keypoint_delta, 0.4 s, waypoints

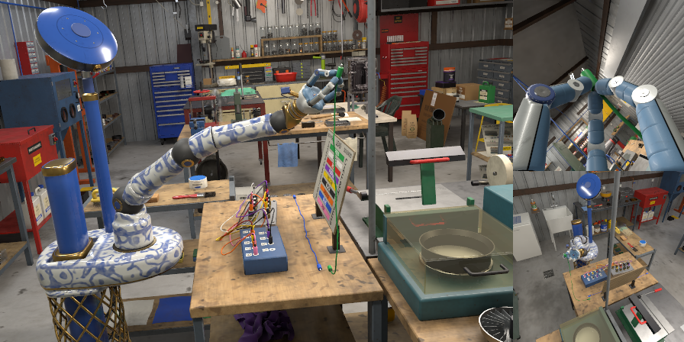R 211 135 1334, 60 -53 -60, 37 85 -38, 6, tips 0 -17 147, 9 0 143, -8 0 143. Base. Camera 1685, -2 27 96, 100 7 0

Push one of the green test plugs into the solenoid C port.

R492496508515507509510499512t500501500i483497491m516497491
